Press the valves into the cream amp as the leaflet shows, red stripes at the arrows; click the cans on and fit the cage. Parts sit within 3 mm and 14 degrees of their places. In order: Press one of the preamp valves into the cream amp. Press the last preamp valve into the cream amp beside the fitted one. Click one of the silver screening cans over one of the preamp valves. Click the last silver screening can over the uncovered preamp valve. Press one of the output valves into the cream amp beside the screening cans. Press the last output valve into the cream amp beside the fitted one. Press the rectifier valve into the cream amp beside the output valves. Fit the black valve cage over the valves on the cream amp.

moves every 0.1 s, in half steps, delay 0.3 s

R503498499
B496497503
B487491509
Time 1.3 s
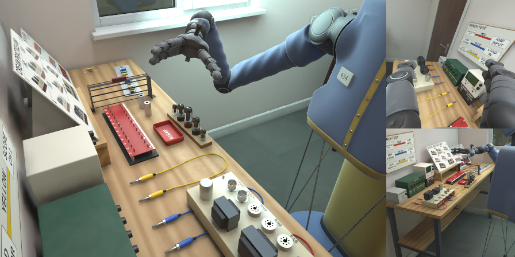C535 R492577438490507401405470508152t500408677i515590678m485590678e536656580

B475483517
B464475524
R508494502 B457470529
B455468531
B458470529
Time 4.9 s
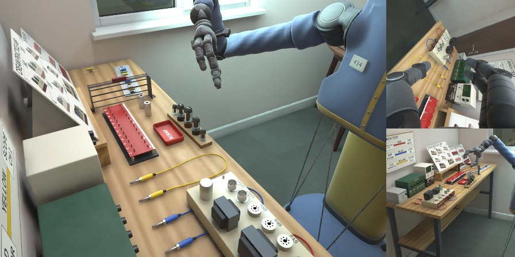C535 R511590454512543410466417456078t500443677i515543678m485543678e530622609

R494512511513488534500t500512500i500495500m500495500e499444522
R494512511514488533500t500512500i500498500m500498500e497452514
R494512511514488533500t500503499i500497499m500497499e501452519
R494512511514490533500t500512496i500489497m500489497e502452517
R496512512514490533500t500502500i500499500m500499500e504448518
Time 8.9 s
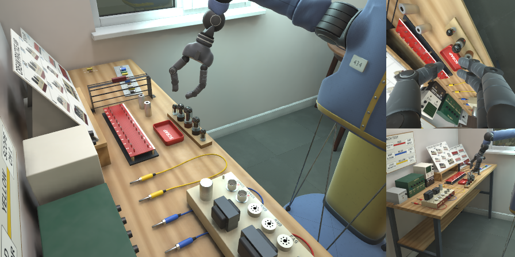C535 R486621486460589477592536482032t500472676i515526678m485526678e528538612

R480512521518476483500e492476477
R480516521517474484500e490474472
R480520521517474484500e488466464
R482526520518476483500e481472456
R485532515517476484500e474488452
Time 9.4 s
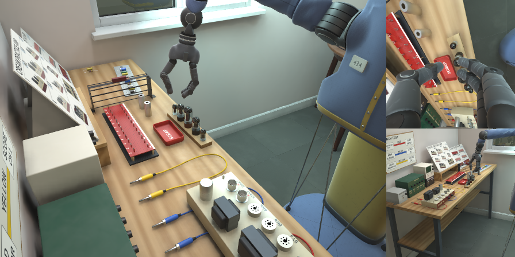C535 R480625493481597485597521510032t500472676i515526678m485526678e527533608

R492536507516480488500e473498456
R498530504511486492500e479502464
R503516499505492496500
R504502500503498499500
hold
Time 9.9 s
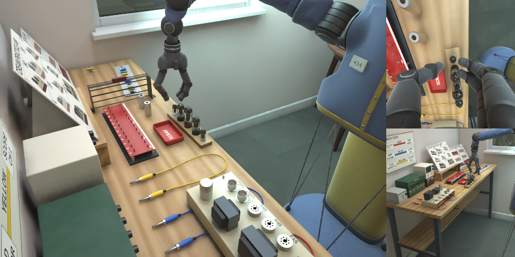C535 R476633498498600498594503534032t500472676i515526678m485526678e522527597

hold
hold
hold
R504496497
R504494497
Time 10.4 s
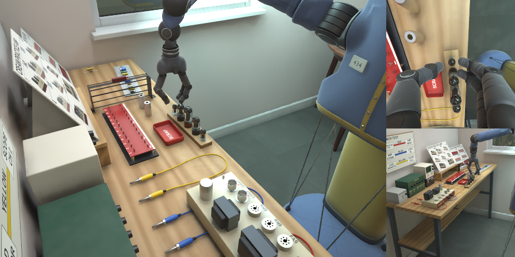C535 R476636498500600500593500538032t500472676i515526678m485526678e520527594

hold
hold
hold
R503510499498500499500
R502522501
R502530501
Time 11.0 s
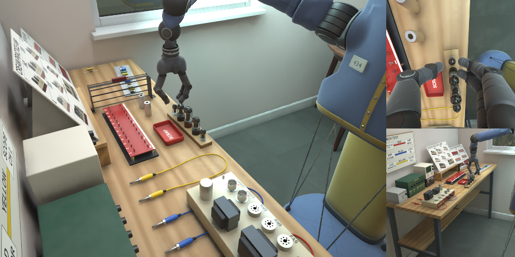C535 R476635498500600500593500538032t500472676i515526678m485526678e520527594

R504530500499500502500t500504500i500496500m500496500
R504528500t500512500i500489500m500489500
R503520499t500507498i500495499m500495499
Rt500502500i500498500m500498500
R503500499t500502500i500498500m500498500
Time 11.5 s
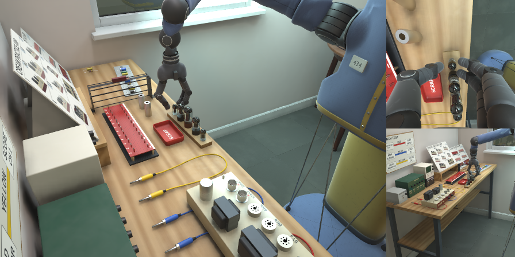C535 R476642498500600500593500538031t500473676i515526678m485526678e519530594

Rt500512496i500490497m500490497
Rt500502500i500498500m500498500
Rt500502499i500498499m500498499
Rt500512495i500490497m500490497
R503494499t500525488i500481492m500481492
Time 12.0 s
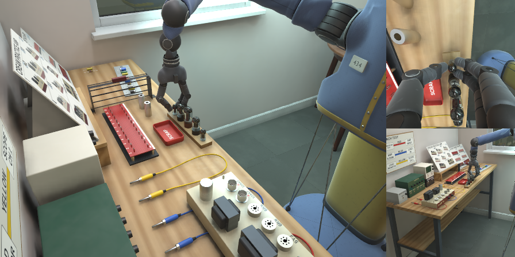C535 R476645498500600499593501538010t500484675i515516677m485516677e519532595

R503478499t500527485i500478490m500478490e503490499
R505458498500498500500t500527486i500478490m500479490e508480502
R512432499500494504500t500525487m500480491e518474514
R522414501499492511500t500524488e525474525
R542408493497488519500i500478491e534470534
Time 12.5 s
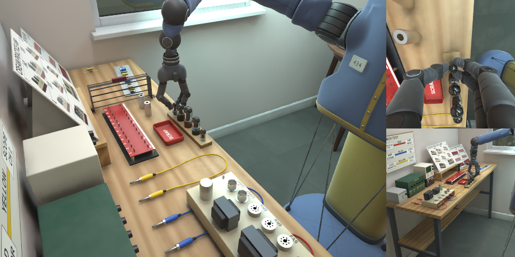C535 R476642499500600499593500538006t500486674i515515677m485514676e519531595

R559412479496484525500
R569428460497482528500
R571446440496482529500t500523489i500479491m500481492
R566464427495480531500t500522489i500480491m500482492e501470480
R561478419493480530500t500521490m500482493e495470468
